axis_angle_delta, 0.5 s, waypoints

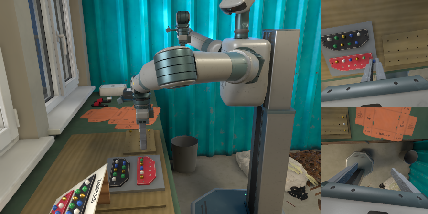R 324 -261 335, 0 0 -100, 0 -100 0, 128. L 478 292 76, 1 0 -100, 17 -98 1, 11. Base. Camera 300 1240 537, 10 -95 -29, -99 -10 -3

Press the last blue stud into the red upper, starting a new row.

right position: 0.0 0.0 0.1; rotation: -0.69 -0.71 0.13 0.1
left position: -4.1 13.0 -0.4; rotation: 0.94 0.35 0.04 0.4; gripper: 0.0
base: 0.0 0.0 0.0
